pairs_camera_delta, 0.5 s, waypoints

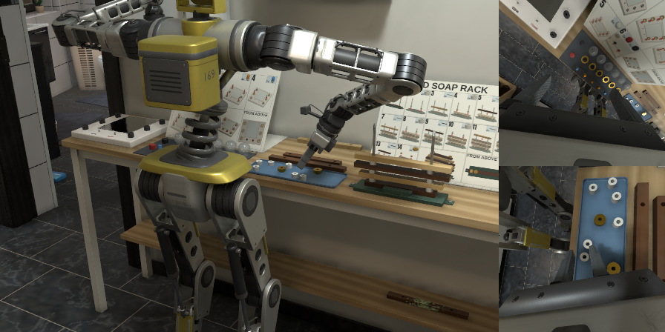R 158 -11 1705, -51 74 44, 26 -36 90, 28. L -305 -352 1924, 3 93 36, 100 -2 -3, 110. Base. Camera 670, -4 -93 -36

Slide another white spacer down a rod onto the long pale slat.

R: position x=+1 y=+29 z=+11 rotation rx=-0.1 ry=-0.4 rz=+0.2 | L: position x=+0 y=+0 z=+0 | base forward=+0 left=+0 turn_left=+0.0
